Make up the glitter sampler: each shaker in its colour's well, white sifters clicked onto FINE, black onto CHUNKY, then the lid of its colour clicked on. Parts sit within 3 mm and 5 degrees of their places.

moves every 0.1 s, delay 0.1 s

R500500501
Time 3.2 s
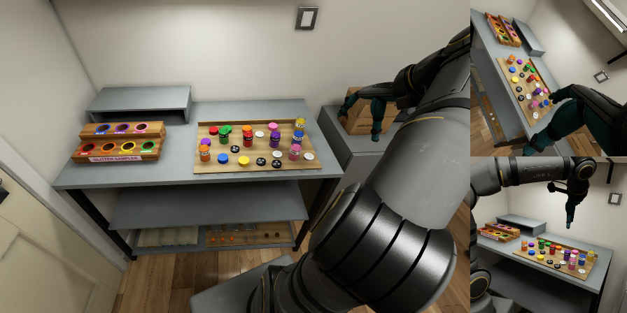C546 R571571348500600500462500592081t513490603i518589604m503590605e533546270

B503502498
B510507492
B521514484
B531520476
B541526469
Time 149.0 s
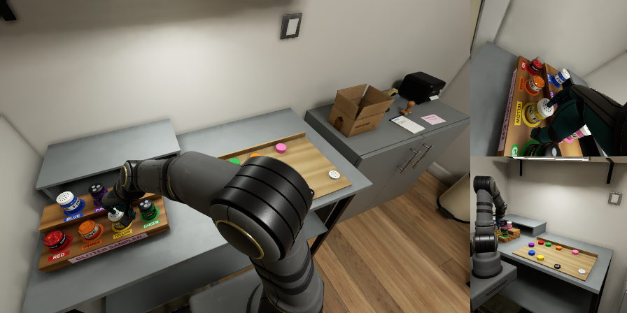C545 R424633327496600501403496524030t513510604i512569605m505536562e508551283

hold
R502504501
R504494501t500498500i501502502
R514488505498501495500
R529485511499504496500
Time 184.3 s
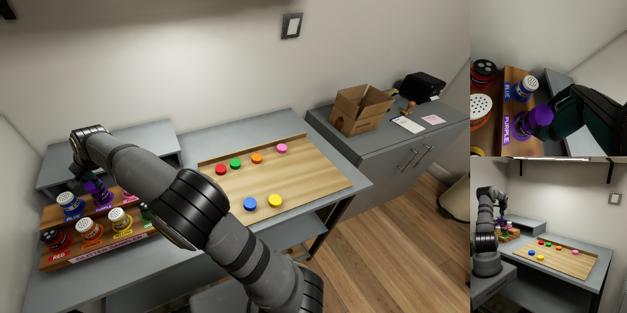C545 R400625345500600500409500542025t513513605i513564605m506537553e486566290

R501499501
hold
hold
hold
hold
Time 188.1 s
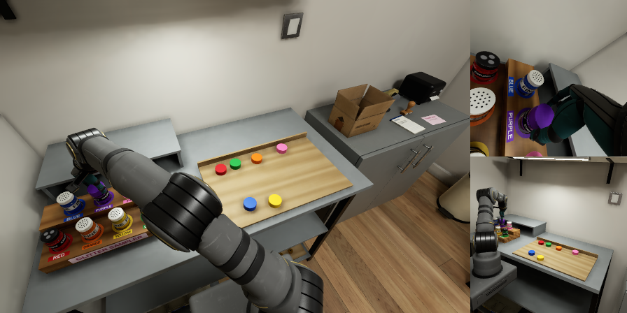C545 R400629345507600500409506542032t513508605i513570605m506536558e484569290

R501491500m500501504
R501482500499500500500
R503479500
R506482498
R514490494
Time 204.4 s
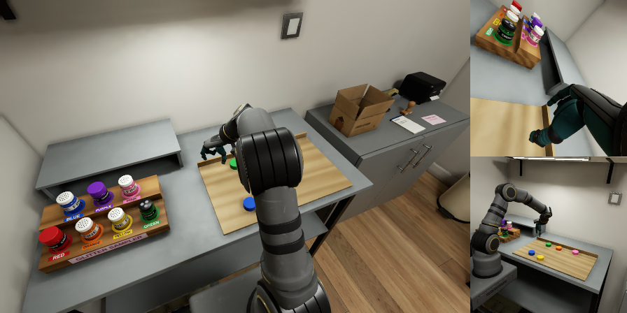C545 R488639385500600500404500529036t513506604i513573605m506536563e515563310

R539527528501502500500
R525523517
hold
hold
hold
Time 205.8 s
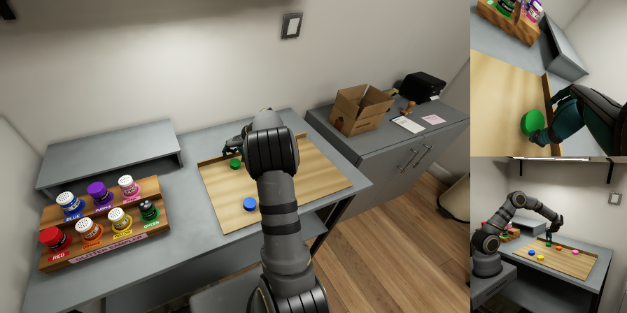C545 R501648393500600500405500530036t513506604i513573605m506536563e517569318

R503521498
R502518499t500503500i500497500
R501512500t500508500i500491500
R500505500t500512500i500488500
Rt500511500i500488500
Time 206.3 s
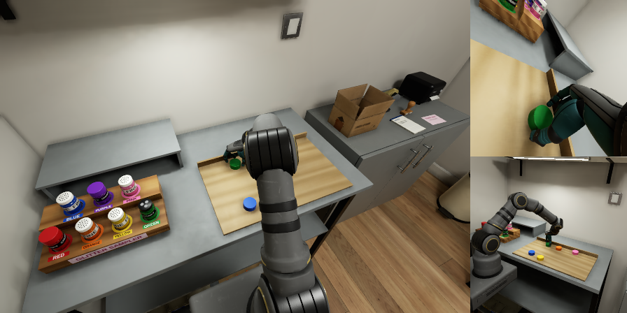C545 R501654393500600500405500531029t513510605i513568605m506536563e518570320

R499498500t500503500i500493500
R496490496t500503499i500495499m500500499
R490482491499499500500t500509499i501490498m500500497e493490488
R477475479500498500500t501514498i502488497
R463474467499496500500m500500497
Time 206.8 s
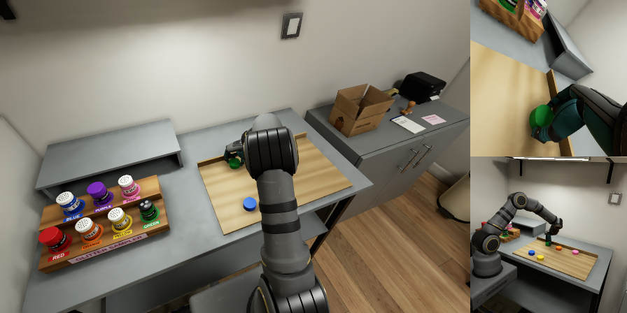C545 R500652392500600500405500530025t513512605i513563605m506536561e516568317

R451473457500495500500t501516497i501486497m500500497
R444474451500494500500
R441474448500494500500m500500497
R440474447499494500500t501514498
R439474446499494500500
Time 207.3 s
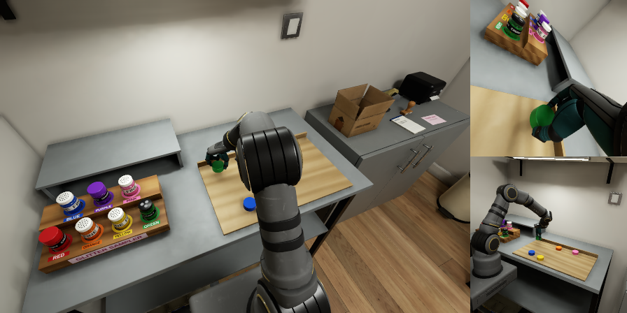C545 R482642376500600501403500524024t513513604i512563605m506536557e514558302

R439475446499494500500m500500497
R439477446500493500500
R439479445500493500500
R439482445500493500500
R440484446500494500500t500515498m500501499
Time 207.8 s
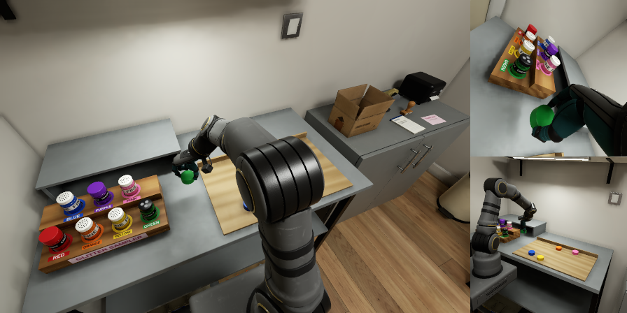C545 R459633356500600500401500516025t513513604i512563605m506536553e515553289

R443487450499494500500
R449491455499495501500
R460499465500496501500
R471506474500497501500
R483508485
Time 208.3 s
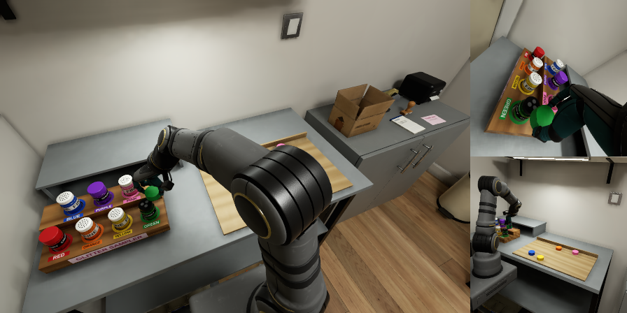C545 R439630339500600500400500509025t512513605i512563605m506537553e513552286

R491506492
hold
hold
hold
hold
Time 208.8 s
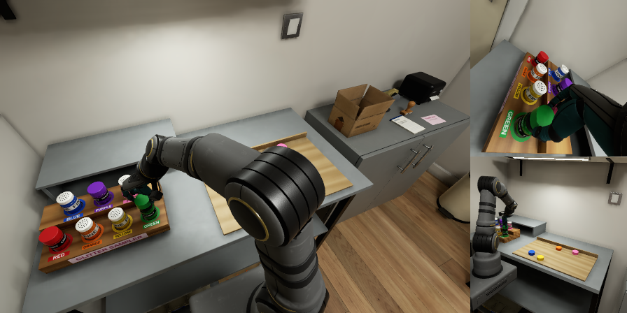C545 R436632336500600500400500508025t512513605i512563605m506537553e512553286

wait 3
R501500502
hold
hold
R501499501
hold
hold
R501500500
R501502499
R501504499
R501506499
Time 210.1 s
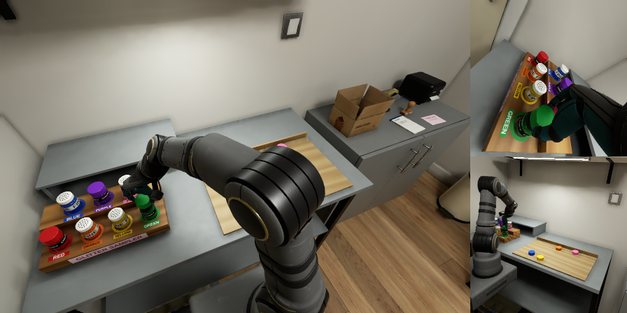C545 R436632336500600500400500508025t512513605i512563605m506537553e512553286

R501508500
R501508500
R501508500
R501508500
R500508500
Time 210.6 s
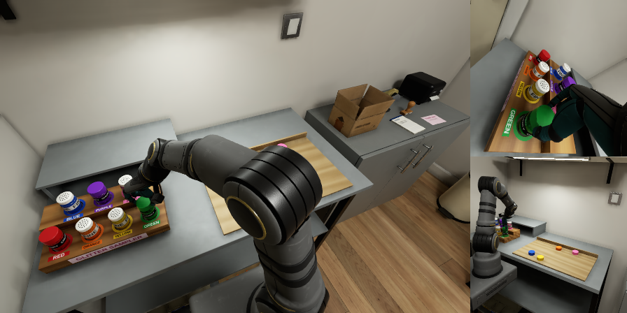C545 R436635335500600500400500508025t512513605i512563605m506537553e512553286

R500507501
hold
hold
hold
hold
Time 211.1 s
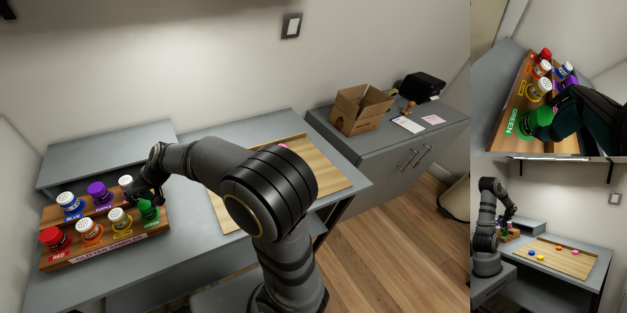C545 R436637335500600500400500508027t512511605i512565605m506537553e511553287

Rt500508499i501493499
Rt499500500i500499500
Rt500499500i500501500
Rt500498500i500501500
Rt500498500i500502500
Rt500497500i500503500
Rt500497500i500505500m500499504
Rt501498500m500499506
Ri501502500m500499507
Rt501500500m500500505
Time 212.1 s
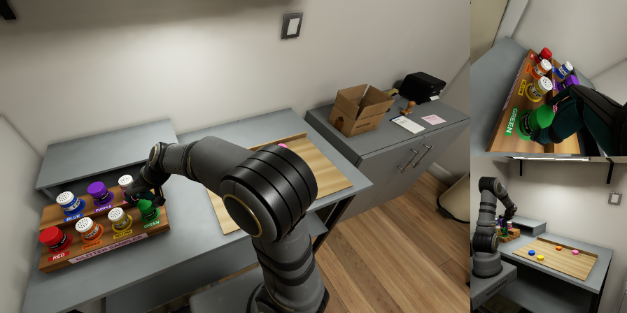C545 R436637335500600500400500508033t512508605i512570605m506536558e511553287

R501495500t500499500i500502500m500500504
R501486500t500499500i500502500
R502481500
R505481501
R513488500
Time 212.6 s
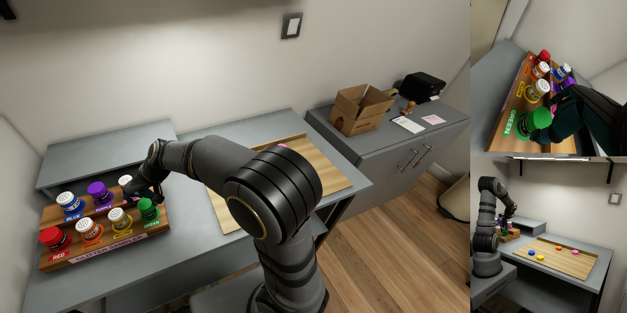C545 R436633335500600500400500508034t512507605i513572605m506536562e513552286

R523495500
R526501500
R522504500
R514508501
R507512501
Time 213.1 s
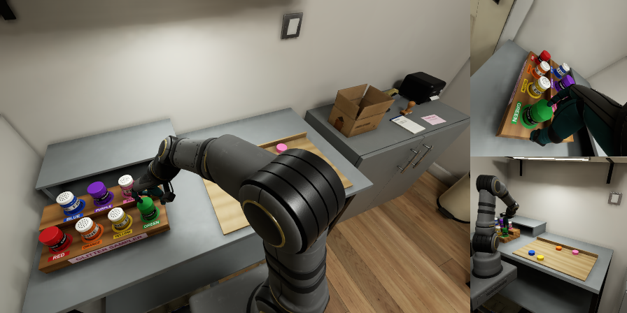C545 R444633335500600500400500508034t512507605i513572605m506536562e517551283

R503514501
R502515500
R501516500
Ri500498501
hold
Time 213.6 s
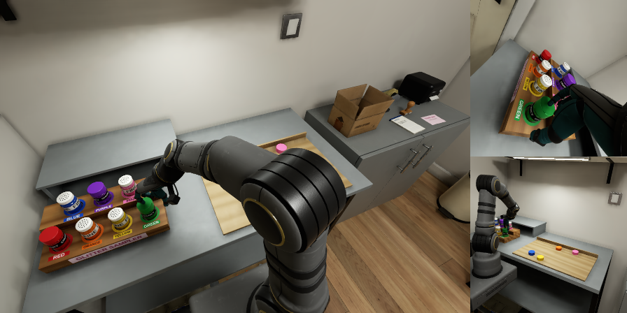C545 R444632335497600501400497508035t512507605i512573604m506536562e516549285

R500514501i501498502
Ri501498502
Ri501498501
Ri501498501
R500509501
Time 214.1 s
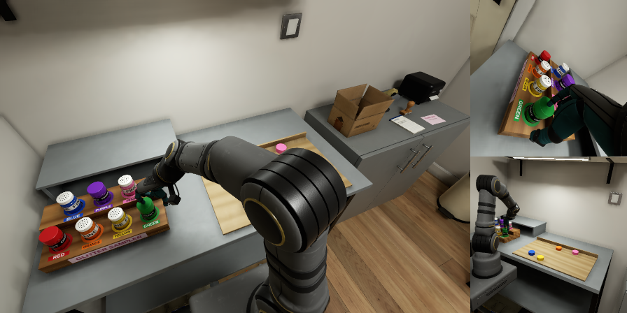C545 R443632336496600501400495507035t513507605i513572605m506536562e516549285

R501500501i501498501
R506493505t500499500i501499501
R516489514499502496500
R531490526500504497500i500498500
R546495539500508498500i499500499
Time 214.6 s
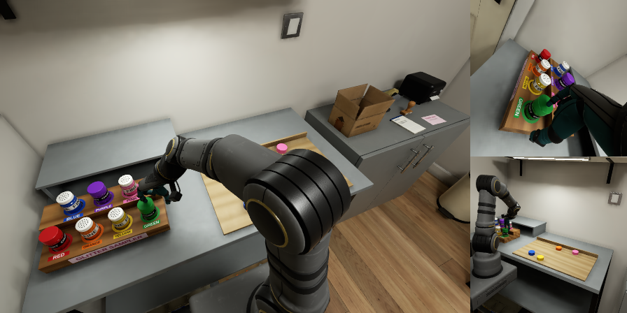C545 R448632338499600500400499510035t512506605i513571606m506536562e518551283

R558503549500511499500i499501499
R564508555500514499500
R568511558500515500500
R569512558500515500500
R570513558500515500500e494507526
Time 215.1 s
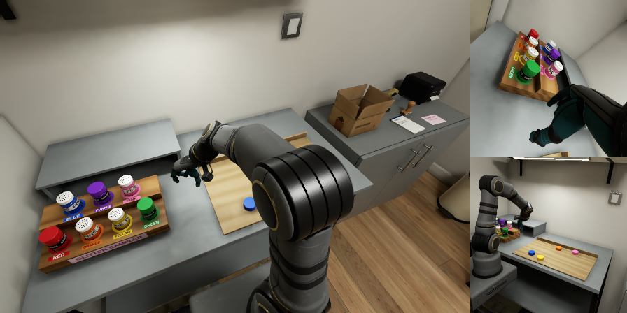C545 R470634357500600500403500525036t512506605i513572605m506536562e519552288

R570513558500515499500
R570514558500515499500
R570513559501516499500
R570514559501516500500
R570513558501516500500
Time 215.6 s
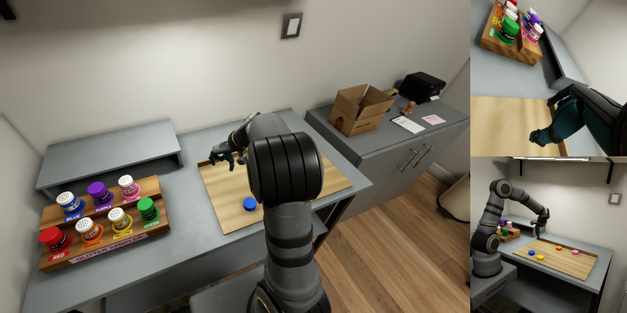C545 R495637379500600500410500543036t512506605i513572605m506536562e517554301

R568514556500515500500
R564514553500514499500
R555517546500512499500
R543520536501510500500
R530519525501507500500
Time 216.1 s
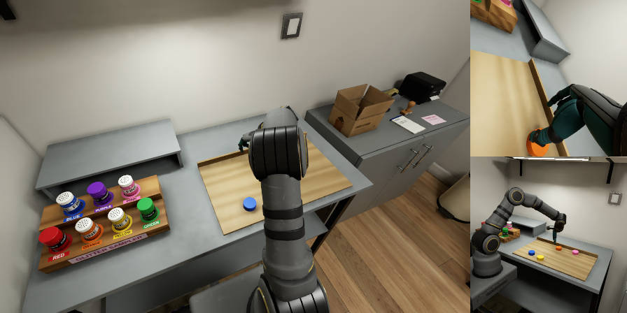C545 R518642398500600499418501558036t512506605i513572605m506536562e520564317

R517513514e502513514
hold
hold
hold
hold
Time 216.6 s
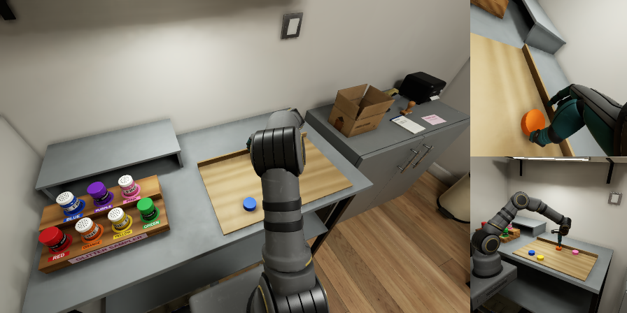C545 R522646401500600500421500561036t512506605i513572605m506536562e521568320

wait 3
R499500500
hold
hold
R500509499
R501517498
R502521498
R501519499t500502500i500498500
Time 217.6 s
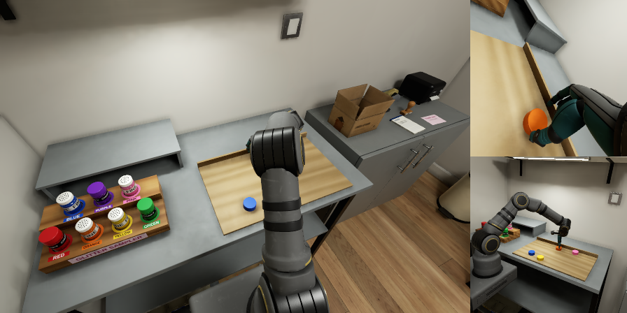C545 R522649401500600500421500561036t512506605i513572605m506536562e521568321

Rt500508500i500492500
R500506500t500511500i500488500
R500501500t500511500i500488500
R499498499t500503500i500493500
R493491495t500503499i501495499
